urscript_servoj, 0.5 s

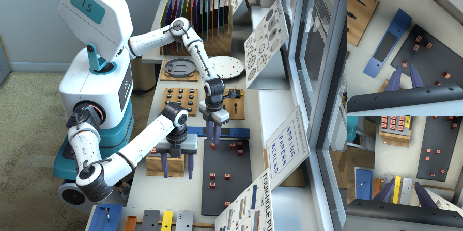R joints 109 68 -87 116 -74 105 -41, 376 -313 947, 0 1 -100, 100 1 0, 70. L joints 113 6 -123 82 120 -66 106, 480 14 819, 0 0 -100, 69 -73 0, 28. Torso joints 252. Base. Camera 518 -1254 1958, -12 77 -62, 99 12 -5
servoj([1.9071, 1.1923, -1.5220, 2.0186, -1.2883, 1.8346, -0.7111]) # right
rq_move(115) # right
servoj([1.9783, 0.0978, -2.1420, 1.4300, 2.0962, -1.1572, 1.8535]) # left
rq_move(199) # left
set_torso([0.252])
set_base([0.000, 0.000, 0.0000])

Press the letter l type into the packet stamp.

servoj([1.9080, 1.1944, -1.5196, 2.0002, -1.3005, 1.8450, -0.7321]) # right
servoj([1.9628, 0.1008, -2.1478, 1.4338, 2.0833, -1.1382, 1.8592]) # left
